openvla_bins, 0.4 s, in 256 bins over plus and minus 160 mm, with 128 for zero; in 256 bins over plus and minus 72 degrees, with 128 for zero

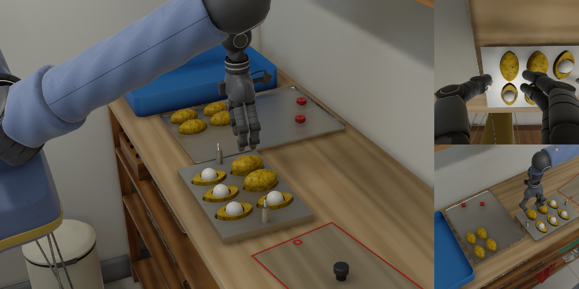R 62 -23 1821, 7 88 47, 28 43 -86, 60, tips 0 -42 177, 15 41 178, -15 40 178. Base. Camera 958, -6 -88 -47

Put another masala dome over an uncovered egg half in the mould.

93 98 192 129 138 134 101 128 128 128 128 128 128 128 128 128 128 128 128
